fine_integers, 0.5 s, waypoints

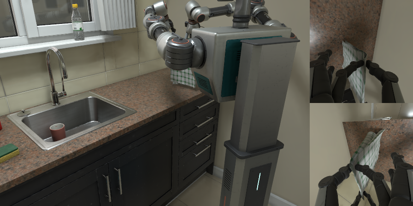R 604 -103 503, 43 -30 -85, -38 79 -47, 2, tips 0 -28 144, 23 78 145, 0 -9 142, -23 77 145. L 771 -22 503, 20 -42 -88, 38 -80 47, 1, tips 0 18 145, 23 -77 145, 0 0 146, -23 -77 145. Base. Camera -783 679 750, 86 -32 -39, -35 -94 -2
60443,-10330,50335,-6963,26366,-5873,210,0,-2830,14392,2303,7807,14528,0,-851,14233,-2303,7735,14522,77127,-2248,50275,25956,5818,1501,74,0,1804,14500,2303,-7746,14477,0,-40,14579,-2303,-7708,14524,0,0,0

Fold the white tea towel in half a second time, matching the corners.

59676,-8801,48832,-6967,26400,-5795,0,0,-2557,14341,2303,7742,14492,0,-971,14113,-2303,7743,14515,76492,-770,48869,26047,5734,1449,0,0,187,13891,2303,-7755,14470,0,2002,13415,-2303,-7779,14517,-6,4,3
